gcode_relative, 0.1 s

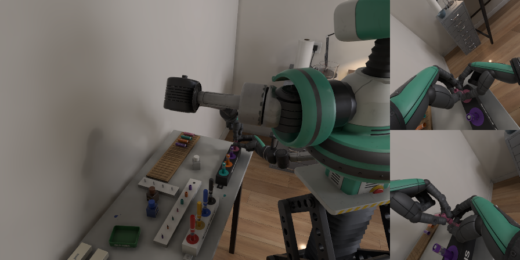R 469 164 74, 45 87 -21, 89 -46 1, 6, tips 18 34 124, 26 53 125, 8 56 125, -11 43 56, -22 41 51. L 464 169 109, -2 0 -100, -79 62 2, 0, tips 20 -41 123, 25 -57 126, 6 -54 123, -10 -40 59, -21 -39 54. Base. Camera -552 608 840, 82 -21 -54, -24 -97 0

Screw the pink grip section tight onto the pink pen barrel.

T1 G91 G1 X0.0 Y0.0 Z0.0 A0.0 B0.0 C0.0 S0.0
T2 G91 G1 X0.0 Y0.4 Z0.7 A0.0 B0.1 C-5.4 S0.0
T2 M100 (thumb) -0.9 2.9 2.0
T2 M100 (index) 0.1 -1.2 0.5
T2 M100 (middle) -0.1 -1.4 1.6
